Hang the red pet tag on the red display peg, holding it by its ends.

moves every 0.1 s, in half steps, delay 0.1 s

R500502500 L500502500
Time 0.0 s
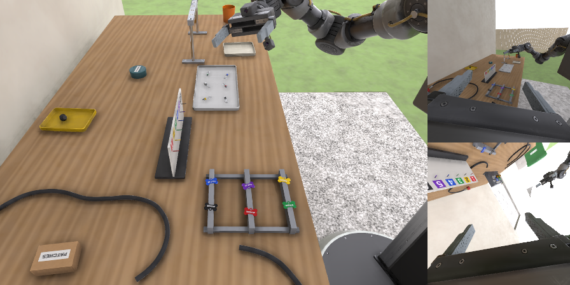C543 R511574415456507410585471456110e597600481 L537560273467507594593522531110e615588204

B505500500
B516500500
B526500500
B527500500
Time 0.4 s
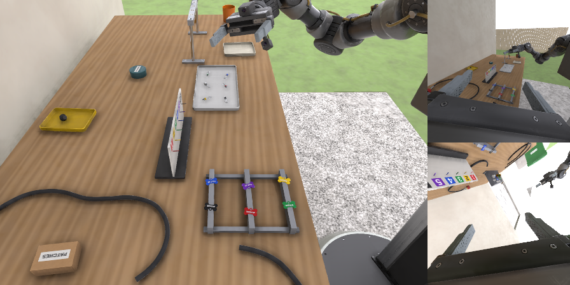C543 R508573414456507410585472456110e594600480 L534560272467507594592522531110e613588203

B516500500
hold
hold
hold
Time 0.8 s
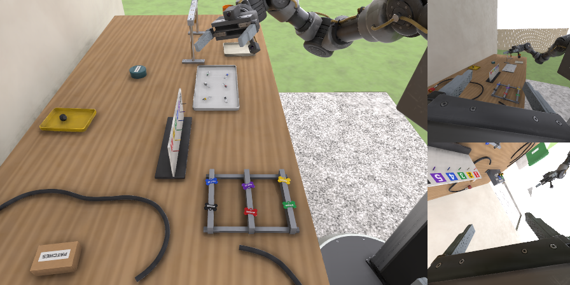C543 R501574411456507410585471456110e587600478 L527561270467507594593522531110e605588200

hold
hold
hold
hold
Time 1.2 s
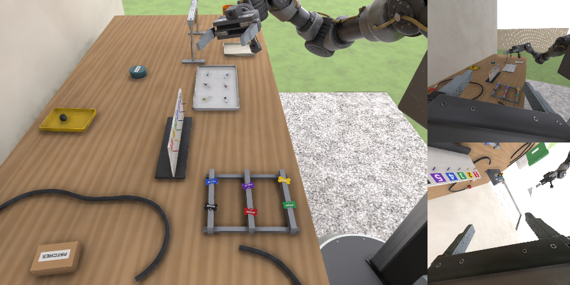C543 R501574411456507410585471456110e588600478 L527561270467507594593521531110e606588201

hold
hold
hold
R504508476502500500500
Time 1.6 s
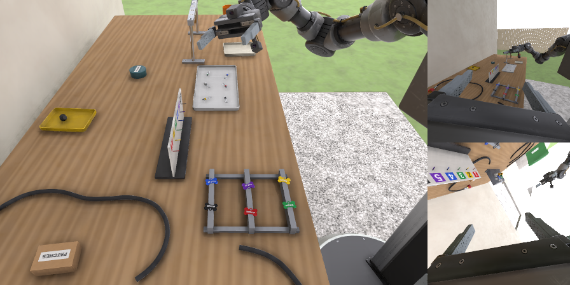C543 R501574411456507410585471456110e588600478 L528560270467507594593522531110e606588201

R511512453504498500497
R517524423512496501500
R521536401522494499483
R524550387534490500500
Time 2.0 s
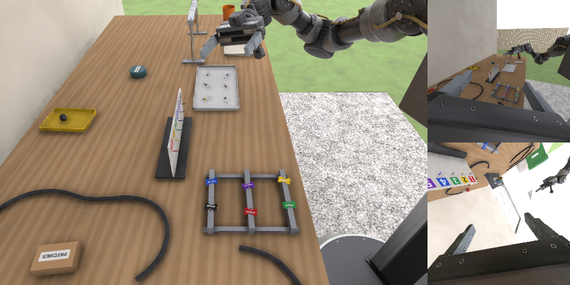C543 R504577401458512410586474456100e586601477 L528560270467507594593522531110e606588201

R526558383542486501484
R527560394544484501500
R527560402542484501500
R524558413538484501484e397444481
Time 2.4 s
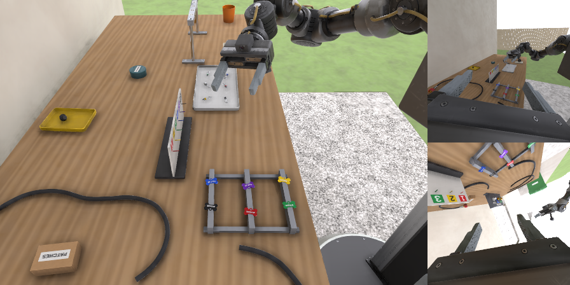C543 R508588379466536413590486459077e573593478 L528560270467507594592522531110e606588201

R521558421536484500500e391478451
R519556425534484498484e389508426
R522564419536480498500e381518400
R522576411542476497496e370498383
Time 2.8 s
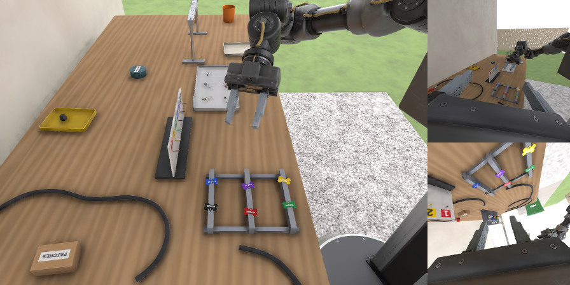C543 R512599363475556421594494466047e553588470 L528560270467507594593522531110e606588201

R520582409542476497500e380482382
R518584413538478499500e397474387
R515580427526484498500e434484415
R510572443516490499500e460492441
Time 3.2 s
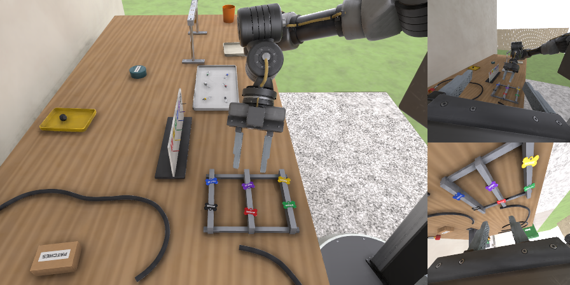C543 R516614345487575435598500481044e530586448 L527561270467507594593522531110e606588201

R505558460e480496467
R502544474e493504483
R501528486
hold
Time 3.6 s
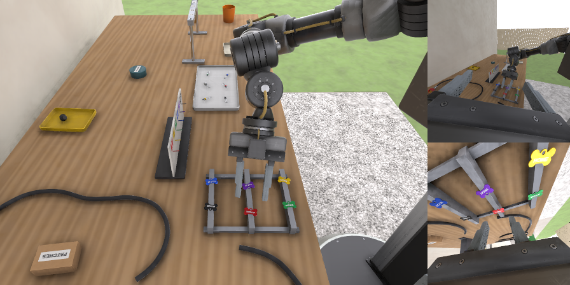C543 R517625338489578438599500483044e525586439 L528560270467507594593522531110e606588201

hold
hold
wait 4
R500504500
hold
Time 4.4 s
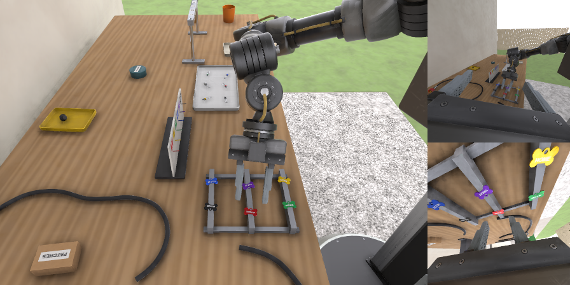C543 R517625337489578438599500483044e525587439 L528560270467507594593522531110e606588201

hold
hold
R502512494
R503524490500500500494
R501532486
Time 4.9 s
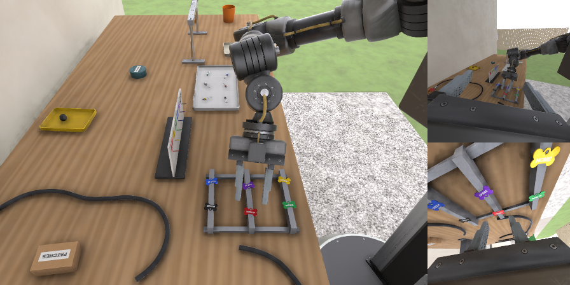C543 R517626337489578438599500483044e525587439 L528560270467507594593522531110e606588201

R499532486500500500493
R499528488
R499522490
hold
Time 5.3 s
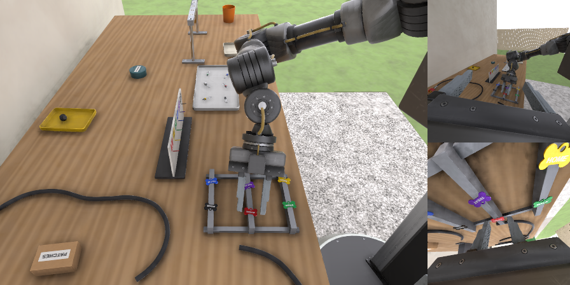C543 R517632334489578438599500483037e526591437 L528560270467507594593522531110e606588201

R500506498
hold
R500502500500500500494
hold
hold
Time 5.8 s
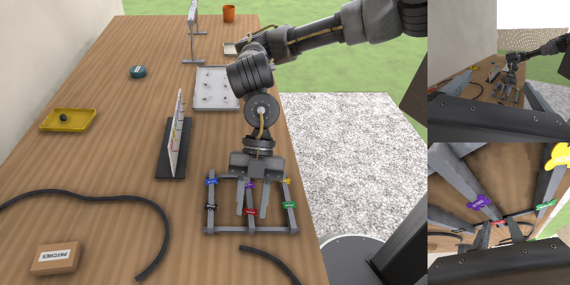C543 R517633334489578438599500483037e527592436 L528560270467507594593522531110e606588201

hold
R500502500500500500494
hold
R500502500500500500494
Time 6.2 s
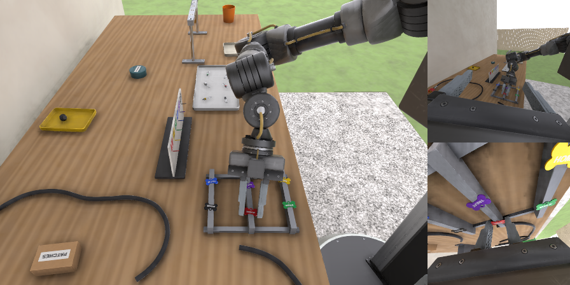C543 R516633334489578438599500483027e527592436 L528560270467507594593522531110e606588201

hold
R500502500500500500494
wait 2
R500482502
R498464506502498502500
R491448513507490513500e472448498
R485446521512482525500e466424500
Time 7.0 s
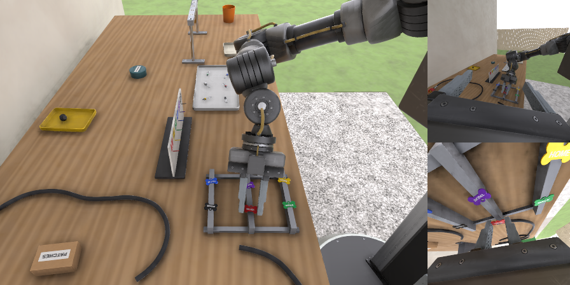C543 R516630334489578438599501484027e525590436 L528560270467507594593522531110e606588201

R482454525518476535500e464410500
R482468525521472540500e466408496
R482478525525470540500e471418490
R480482527526470538500e477418488
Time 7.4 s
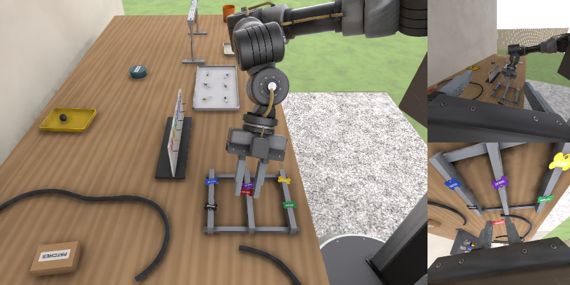C543 R513621338481581444597522499027e519575436 L528560270467507594593522531110e606588201

R478486529528470536500e479418491
R478488531528470534500e485422485
R476490530530470534500e485424485
R476492530532468532500e487426481
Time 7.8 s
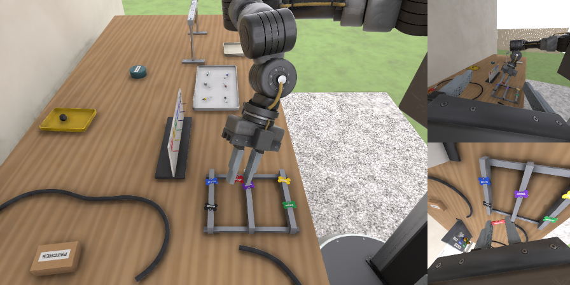C543 R509617344471584455586544525027e515559434 L528560270467507594593522531110e606588201

R474496532532468532500e489428481
R474498532534468530500e494430478
R472500532534470528500e495432478
R472500532536470527500e496434474
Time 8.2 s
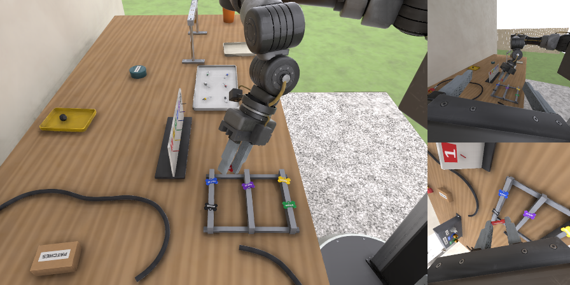C543 R504616350461585465567552553027e513546431 L528560270467507594593522531110e606588200

R470502532536470525500e496442468
R472506534538470525500e496452466
R470506532539470523500e498450464
R470508530539470521500e498460464
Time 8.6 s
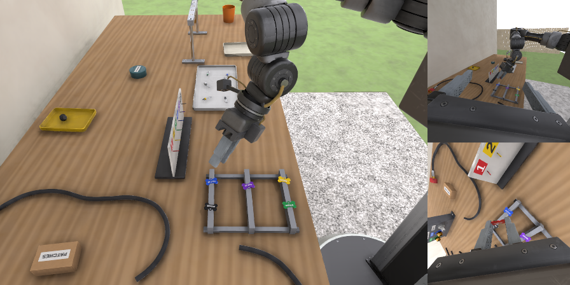C543 R498616357452585477544546577027e513535425 L528560270467507594593522531110e606587201

R468508530541470521500
R470510528543470519500e495478456
R468512528543472517500e495476450
R466512524541474515500e495484456
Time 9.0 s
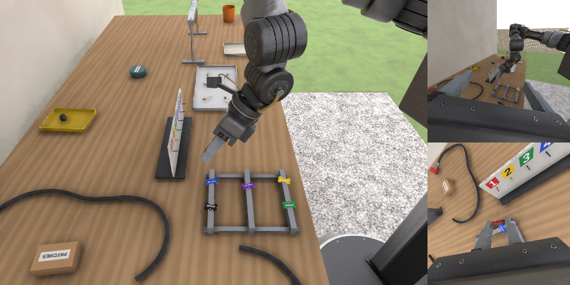C543 R492617363444582489521527594027e512529418 L528560270467507594593522531110e606588201

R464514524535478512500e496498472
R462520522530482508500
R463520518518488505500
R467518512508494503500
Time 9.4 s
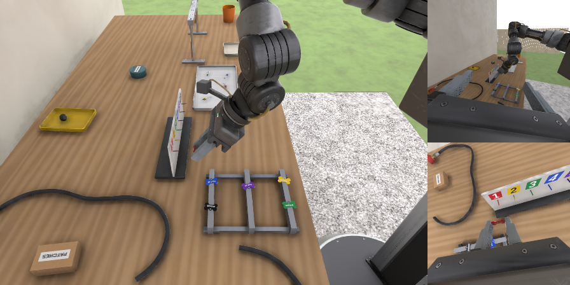C543 R485620367438578500504504600027e511528412 L528560270467507594593522531110e606588201

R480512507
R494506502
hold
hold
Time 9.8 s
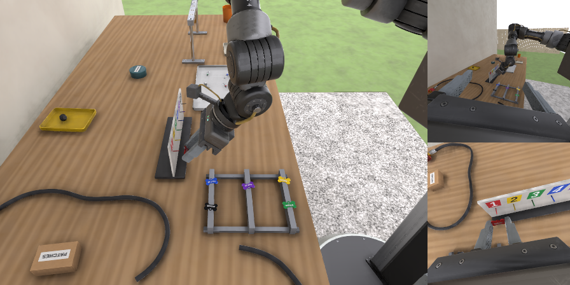C543 R481622369437578501502500600027e511531414 L528560270467507594593522531110e606588201

hold
hold
R496502502
R490502501
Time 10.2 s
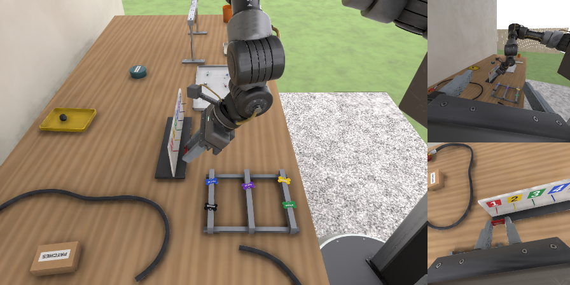C543 R481622369437578501502500600027e511531414 L528560270467507594593522531110e606588201

R488504501
R488504501
R492504501
R494502500
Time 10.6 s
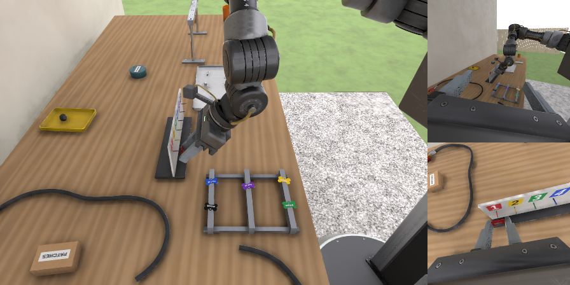C543 R479623369437578501502500600027e511531415 L528560270467507594593522531110e606588201

hold
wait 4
R500502502
hold
R498502502
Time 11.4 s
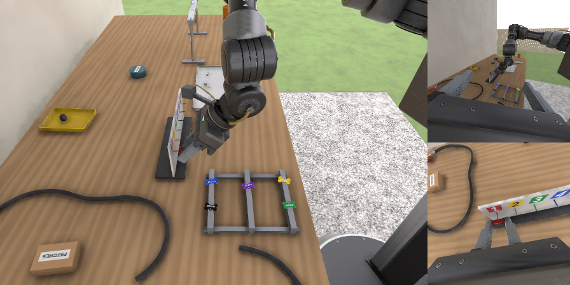C543 R478623369437578501502500600027e511531416 L528560270467507594593522531110e606588201

R496502502
R496502502
R496504500
R494504500
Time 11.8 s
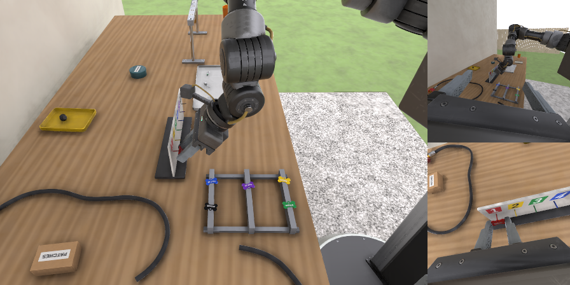C543 R477623369437578501502500600027e511532416 L528560270467507594593522531110e606588201

R492502499
R494502502500500496500
R496502500501500492500
R498502500501500490500
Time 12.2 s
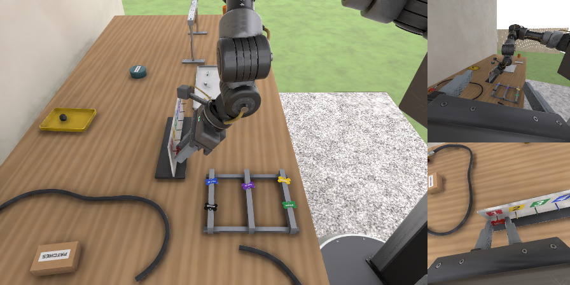C543 R476623369438579501502500600027e511532417 L528560270467507594593522531110e606588201

R498502500499500488500e504488506
R500502498499500488500e506466494
R498502500499500490500e507452480
R498502500500500494500
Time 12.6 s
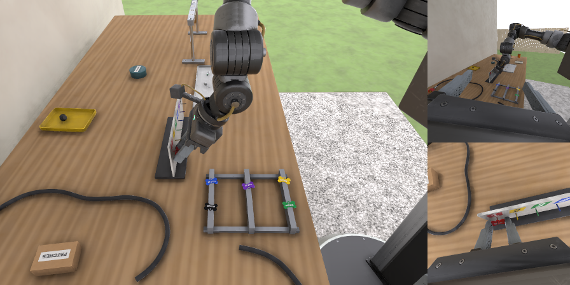C543 R476623369444583501502500600027e512529418 L528560270467507594593522531110e606588201

hold
hold
R500502502
hold
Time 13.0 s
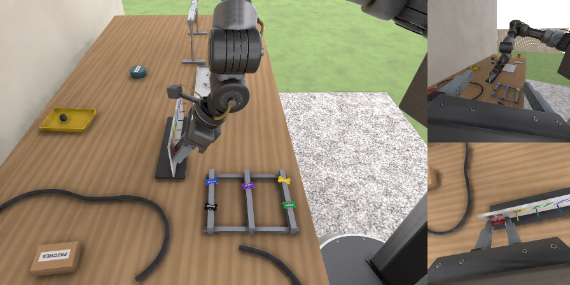C543 R475623369446584501502500600027e512525415 L528560270467507594593522531110e606588201

hold
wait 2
R500502500500500500511
hold
hold
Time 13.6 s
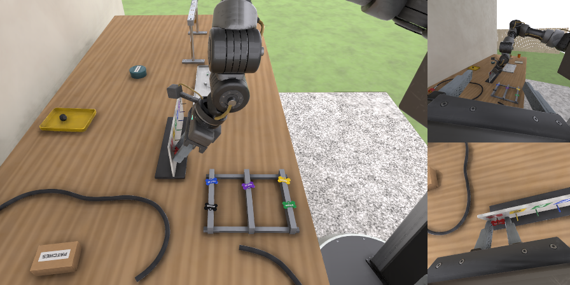C543 R475623369446584501502500600027e512525415 L528560270467507594593522531110e606588201

hold
R502502500
R512500501
R524496500e500502500
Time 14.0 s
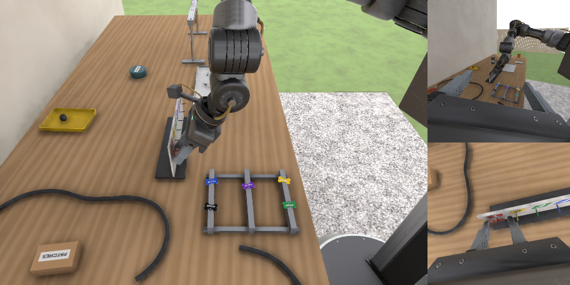C543 R476623369446584501502500600038e512525415 L528560270467507594593522531110e606588201

R540488499e502498504
R552480500500500502506e502490494
R558468500501500508500
R556458500501500514511
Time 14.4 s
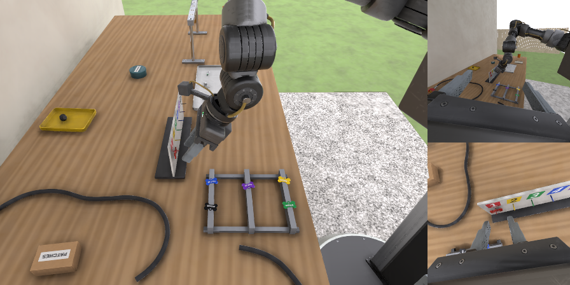C543 R483621369446584501502500600038e513524416 L528560270467507594593522531110e606588201

R548456499501500514500
R538456499501500512500
R528462500
R520470501500500504500
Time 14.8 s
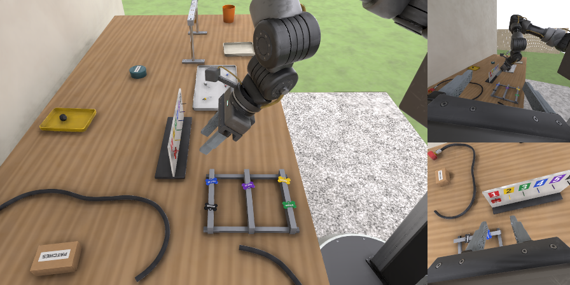C543 R492612369438579501502500600049e514517407 L528560270467507594593522531110e606588201

R510484501
hold
hold
hold
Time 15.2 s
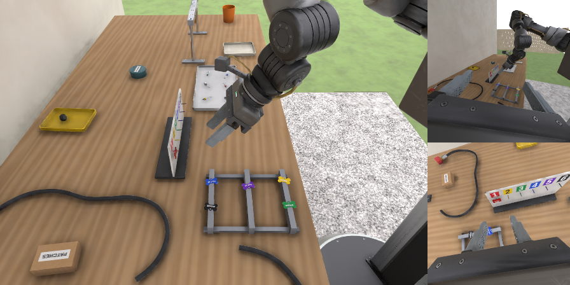C543 R495607369437578501501500600049e515513405 L528560270467507594593522531110e606588201

hold
hold
hold
hold
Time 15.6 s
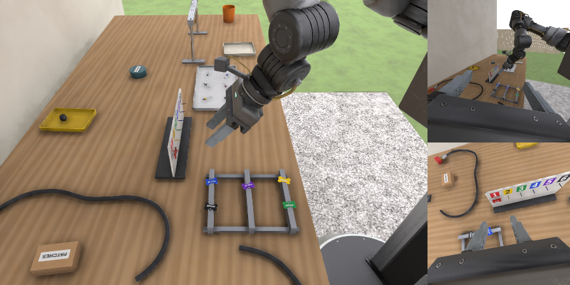C543 R495608369437578501502500600049e515513405 L528560270467507594593522531110e606588201

hold
hold
hold
hold
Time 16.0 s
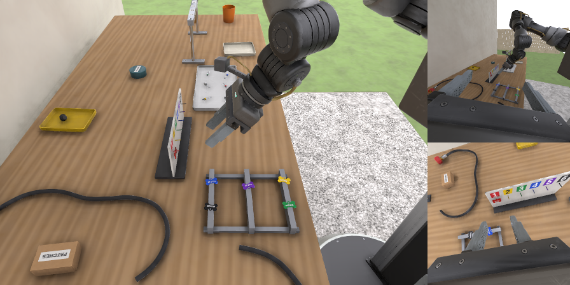C543 R495608369437578501502500600049e515513405 L528560270467507594593522531110e606588201

done
